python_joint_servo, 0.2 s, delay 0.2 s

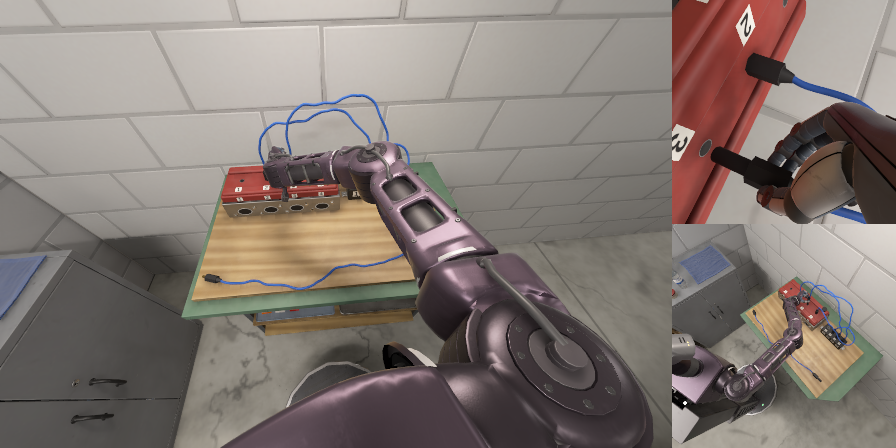R joints 82 18 -109 59 18 -51 27, 731 -158 187, 50 -72 -49, 81 59 -3, 16, tips 15 24 104, 20 52 105, 5 53 106, -8 36 47, -19 35 43. Torso joints 789. Base. Head -25 52. Camera 120 -34 643, 55 -26 -79, -43 -90 0
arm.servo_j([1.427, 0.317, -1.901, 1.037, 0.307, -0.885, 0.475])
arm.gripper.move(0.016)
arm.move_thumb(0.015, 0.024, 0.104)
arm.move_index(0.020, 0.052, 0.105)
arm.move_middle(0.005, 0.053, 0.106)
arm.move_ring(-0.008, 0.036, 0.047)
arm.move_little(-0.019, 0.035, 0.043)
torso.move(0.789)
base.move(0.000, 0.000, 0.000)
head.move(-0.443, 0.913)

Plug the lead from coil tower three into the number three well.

arm.servo_j([1.400, 0.295, -1.925, 0.995, 0.275, -0.865, 0.518])
arm.gripper.move(0.001)
arm.move_thumb(0.015, 0.039, 0.100)
arm.move_index(0.019, 0.044, 0.103)
arm.move_middle(0.005, 0.045, 0.102)
arm.move_ring(-0.008, 0.035, 0.047)
arm.move_little(-0.018, 0.035, 0.043)
torso.move(0.791)
